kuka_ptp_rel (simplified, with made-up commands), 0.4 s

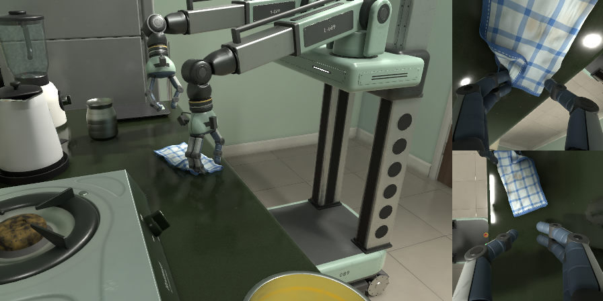R joints -13 86 198 25 -81 10, 650 78 118, 0 44 -90, 100 0 0, 28, tips 0 -23 145, 12 22 147, -12 22 147. L joints 12 78 166 -7 -81 21, 591 319 19, -8 11 -99, -84 -53 0, 53, tips 0 36 146, 12 -35 147, -12 -34 146. Torso joints 692. Camera 861 1181 462, -32 -86 -41, -94 35 0

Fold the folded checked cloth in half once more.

R: GRIP(28.5)
L: PTP_REL {A1 0.17, A2 0.60, A3 6.4, A4 0.53, A5 -2.36, A6 -0.65}
L: GRIP(58.0)
